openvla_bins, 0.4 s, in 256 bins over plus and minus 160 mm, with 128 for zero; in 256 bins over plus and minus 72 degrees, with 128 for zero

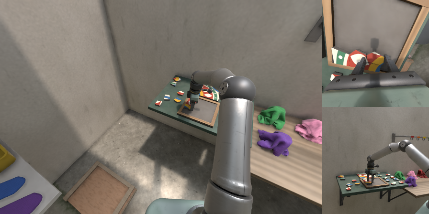R 212 -9 905, 0 72 70, -17 69 -71, 57. Camera 665, 0 -72 -70

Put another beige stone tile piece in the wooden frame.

135 123 120 128 125 126 109
